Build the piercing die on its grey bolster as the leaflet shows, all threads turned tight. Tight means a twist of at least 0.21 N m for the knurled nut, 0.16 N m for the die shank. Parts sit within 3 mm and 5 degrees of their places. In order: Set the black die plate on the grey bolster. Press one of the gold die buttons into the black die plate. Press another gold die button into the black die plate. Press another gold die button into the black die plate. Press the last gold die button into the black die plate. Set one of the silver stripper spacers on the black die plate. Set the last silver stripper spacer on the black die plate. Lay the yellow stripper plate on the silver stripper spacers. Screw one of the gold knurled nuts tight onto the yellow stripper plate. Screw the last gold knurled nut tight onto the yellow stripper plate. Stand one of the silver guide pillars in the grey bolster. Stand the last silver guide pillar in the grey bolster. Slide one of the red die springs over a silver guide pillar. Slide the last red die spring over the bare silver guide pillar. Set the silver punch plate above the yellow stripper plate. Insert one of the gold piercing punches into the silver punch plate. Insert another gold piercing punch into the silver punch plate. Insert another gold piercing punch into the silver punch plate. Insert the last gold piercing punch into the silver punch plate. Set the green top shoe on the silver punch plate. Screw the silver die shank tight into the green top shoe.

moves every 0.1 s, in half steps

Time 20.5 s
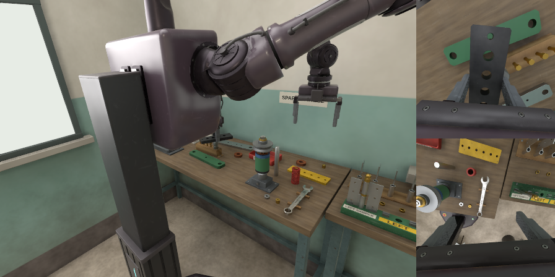C522 R585564422500600500587500450110e578478349 L501611522500600500479500598056e436504519

L427490578500532500500e443500500
L429490577502532499500e442506499
L427490578503532500500e453512497
L430488578501532502500e463512496
L426488577500530500500e468506495
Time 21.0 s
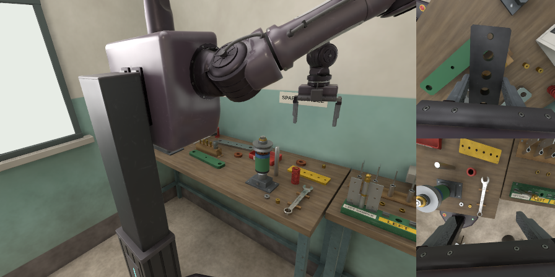C522 R585564422500600500587500450110e578478349 L481611544499600500510500600056e420506519

L425490572500530500500e468502495
L421490570503532500500e472506494
L417490563501530502500
L412486557500528500500
L407486548501528502500
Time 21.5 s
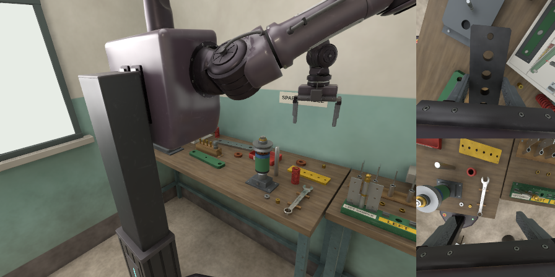C522 R585564422500600500587500450110e578478349 L458610564500600500538501593056e410507516

L402488539501526502500e464508491
L399488529501522502500
L394488520500520500500
L395486511502520499500
L392488504501518502500
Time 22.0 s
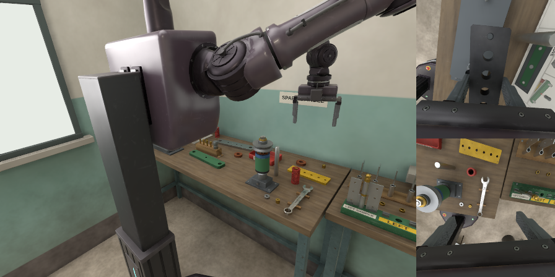C522 R585564422500600500587500450110e578478349 L430609572500600500557500582056e397509511

L395488501501516502500
L395488501500516500500
L396496500500514500500
L406506499501514502500
L439522498501510502500
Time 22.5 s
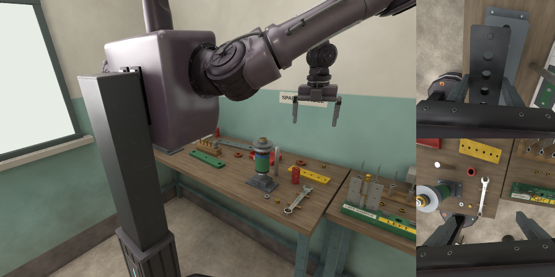C522 R585564422500600500587500450110e578478349 L401611573500600500569500572056e387511505

L473532496
L497520497
hold
hold
hold
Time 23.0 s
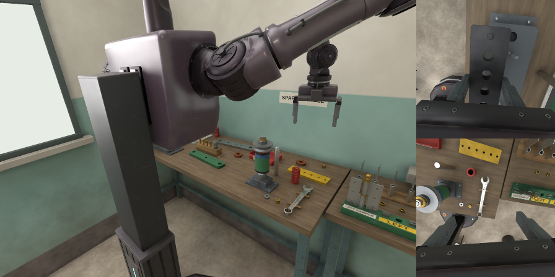C522 R585564422500600500587500450110e578478349 L398617573499600500570500571056e389512506

L498490494
hold
L501490494
L503490495
hold
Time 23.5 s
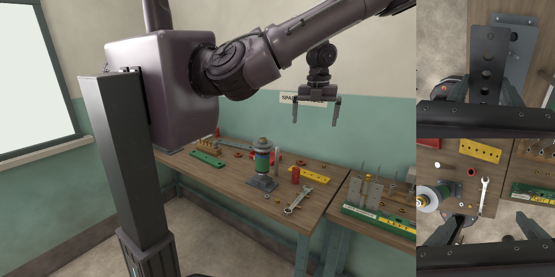C522 R585564422500600500587500450110e578478349 L398617573499600500570500571056e389512506

hold
L501488494
hold
L512490498
L529492504
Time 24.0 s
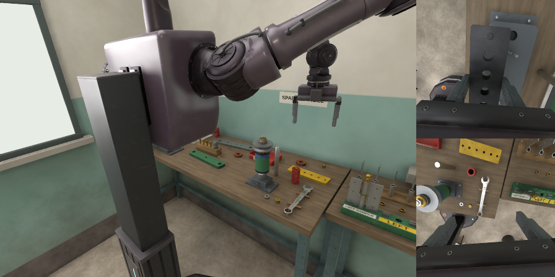C522 R585564422500600500587500450110e578478349 L399617573499600500570500571056e389512506

L548492507
L557492510500502500500
L556490511
L543490508
L525494502
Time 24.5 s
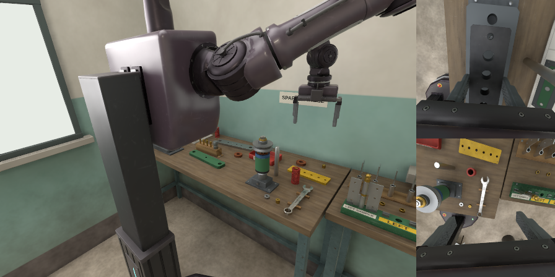C522 R585564422500600500587500450110e578478349 L413617577499600500571501571056e397512511

L509498498
L502500496
L499500496
L501500494
L502500496
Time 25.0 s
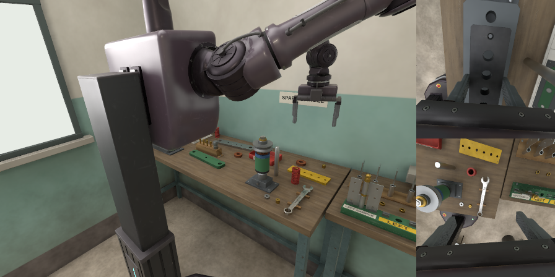C522 R585564422500600500587500450110e578478349 L413620577500600500570500571056e399513512

L502498496
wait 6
L502488496
hold
hold
hold
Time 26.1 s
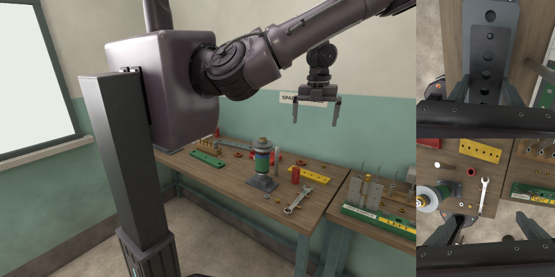C522 R585564422500600500587500450110e578478349 L413621577499600500571500571056e399513512

L501512494
L501532494
L501540494
L502534496
L502522496
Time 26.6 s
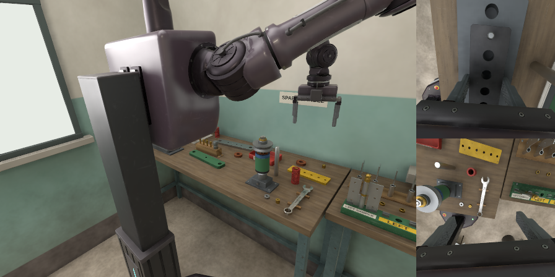C522 R585564422500600500587500450110e578478349 L413630577499600500571501571056e403518514

L501508494
L501498494502500499500
hold
hold
hold
L501496494500500500510
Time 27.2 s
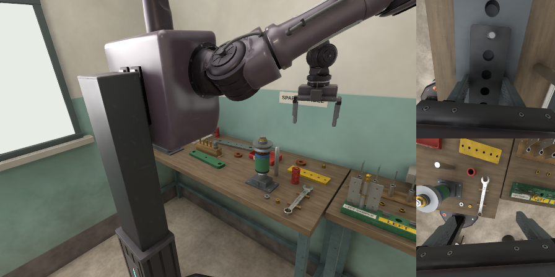C522 R585564422500600500587500450110e578478349 L413633577500600500571500571056e404519514

hold
hold
hold
L499498496
hold
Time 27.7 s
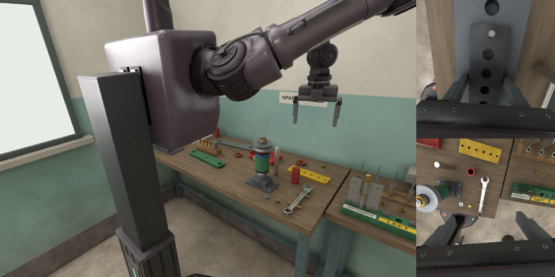C522 R585564422500600500587500450110e578478350 L414633577500600500571500571066e405519514

L499494496
L502466496
L506440492
L531434472
L557442450500498500467
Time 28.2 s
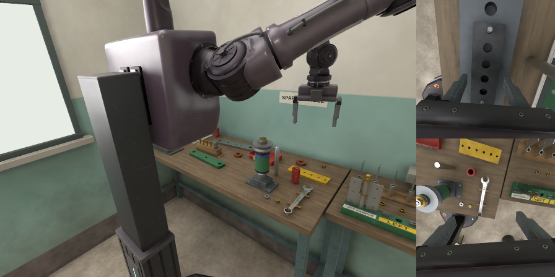C522 R585564422500600500587500450110e578478350 L417623574500600500571500571066e398514512

L574454439500496500500
L582466436
L584470436498498501500
L583470437498496501500
L583470434
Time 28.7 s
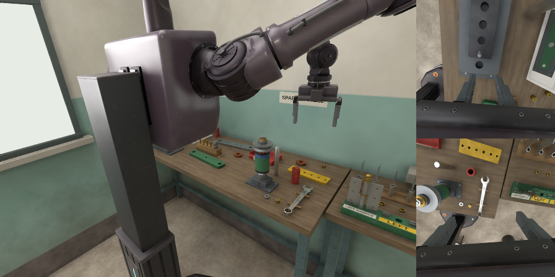C522 R585564422500600500587500450110e578478350 L439613558499600500568500573033e393512509

L583470434499498498500
L582470433499496498500
L582470433
Re501500504 L579470432500498500500e538488518
L578470431500496500500e542484520
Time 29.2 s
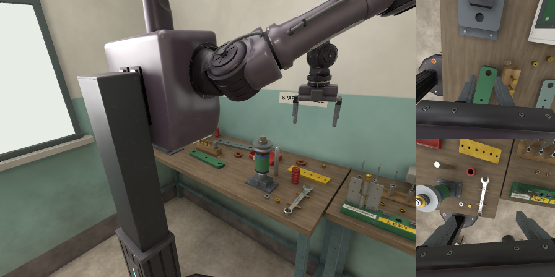C522 R585564422500600500587500450110e578478350 L461606540500600500566500575033e399510512

L577470429
L576470425500498500500
L573470425499496498500
L571470423e564480518
L570470422500498500500e578462516
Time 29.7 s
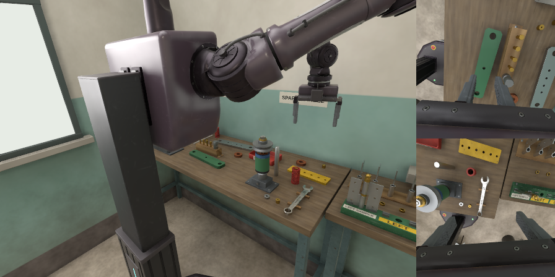C522 R585564422500600500587500450110e578478350 L482598521500600500564500577033e412506517

L570470422500498500500e584454511
L568470419500496500500e585452505
L563470420500496500500e585462500
L562470418499496498500e585464493
L559470415e587462486
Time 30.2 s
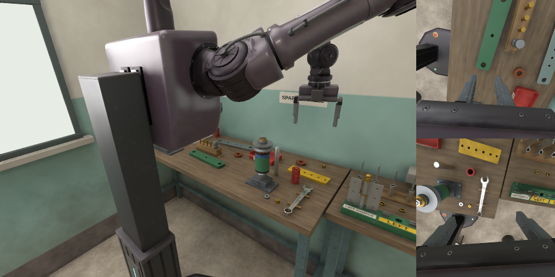C522 R585564422500600500587500450110e578478350 L501590499500600501562500579033e435495518

L557470415500498500500e588470482
L557470412500496500500e588468474
L557472412e586464466
L557470415499498498500e582472461
L555470413499496498500e579486461
